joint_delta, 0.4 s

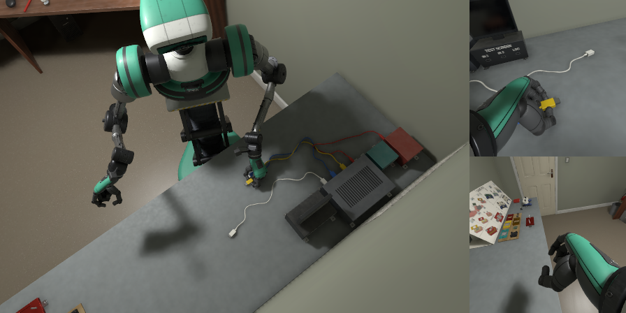R joints 5 32 4 129 -9 -101 105, 455 -406 242, 64 -2 -76, -5 -100 -1, 14, tips 18 27 106, 17 68 108, 6 43 74, -10 40 66, -21 39 60. L joints -14 32 -22 117 -2 -49 77, 401 151 -3, 22 -44 -87, -90 -44 0, 5, tips 18 -32 106, 18 -60 108, 6 -43 68, -10 -40 60, -21 -40 55. Torso joints 369. Base. Camera 869 69 1465, -38 3 -92, 20 98 -6

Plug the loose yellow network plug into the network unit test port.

R500500501501500500500501t500500500i500500500m499500500r500501499l500500499 L495526514546522464510495t500493496i501510495m500500497r500499497l500499498 B500500500
